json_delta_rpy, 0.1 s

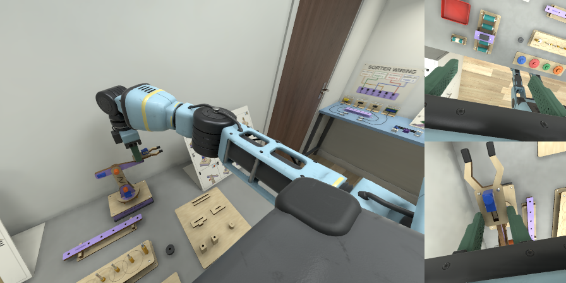R 627 -87 218, 0 -1 -100, -100 2 0, 36. L 373 400 418, 0 0 -100, 0 -100 0, 110. Base. Head -37 35. Camera 116 -53 579, 66 -49 -57, -60 -80 0

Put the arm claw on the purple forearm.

{"right": {"position": {"x": 0.0, "y": 0.1, "z": -0.7}, "grip": 0.01}}
